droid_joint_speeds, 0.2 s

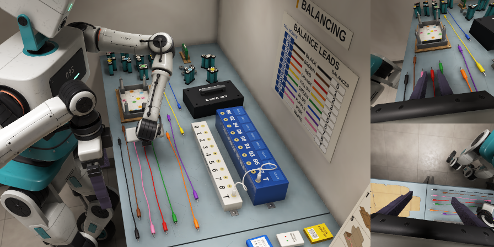R joints 126 67 -99 116 -69 102 -155, 379 -300 273, 8 3 -100, -42 91 0, 128. L joints 91 6 -121 95 108 -100 24, 297 161 18, -34 62 -71, 88 48 0, 30. Torso joints 356. Base. Camera 730 -879 982, -19 75 -63, 97 25 0

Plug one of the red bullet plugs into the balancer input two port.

[0.00, 0.00, 0.00, 0.00, 0.00, 0.00, 0.00, 0.00, 0.00, 0.00, 0.00, 0.00, 0.00, 0.00, 0.00, 1.00, 0.000, 0.000, 0.000, 0.00]
